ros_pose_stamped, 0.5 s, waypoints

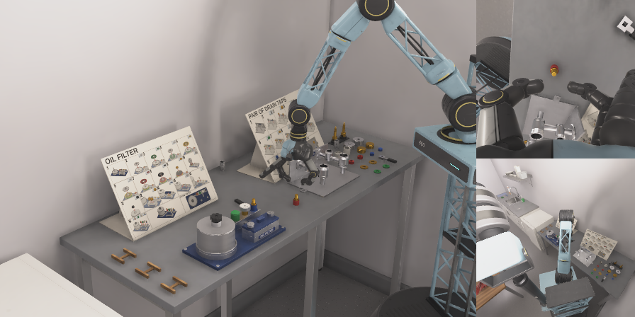R 595 -212 96, 1 1 -100, 72 -70 0, 41, tips 0 -33 158, 30 125 157, 0 31 160, -30 125 157. Base. Camera 1492 1868 1209, -28 -87 -41, -95 30 1
pose: {position: {x: 0.5945, y: -0.2116, z: 0.0962}, orientation: {x: -0.922, y: -0.388, z: -0.004, w: 0.003}}
gripper: {position: 0.0405}
thumb: {thumb_x: 0.0000, thumb_y: -0.0328, thumb_z: 0.1579}
index: {index_x: 0.0303, index_y: 0.1248, index_z: 0.1569}
middle: {middle_x: 0.0000, middle_y: 0.0310, middle_z: 0.1600}
ring: {ring_x: -0.0303, ring_y: 0.1247, ring_z: 0.1570}
base: {forward: 0.0000, left: 0.0000, turn_left: 0.000}

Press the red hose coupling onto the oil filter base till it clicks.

pose: {position: {x: 0.5889, y: -0.2134, z: 0.0797}, orientation: {x: -0.922, y: -0.387, z: -0.002, w: -0.001}}
gripper: {position: 0.0408}
thumb: {thumb_x: 0.0000, thumb_y: -0.0327, thumb_z: 0.1580}
index: {index_x: 0.0303, index_y: 0.1248, index_z: 0.1570}
middle: {middle_x: 0.0000, middle_y: 0.0312, middle_z: 0.1608}
ring: {ring_x: -0.0303, ring_y: 0.1244, ring_z: 0.1572}
base: {forward: -0.0002, left: 0.0000, turn_left: 0.000}
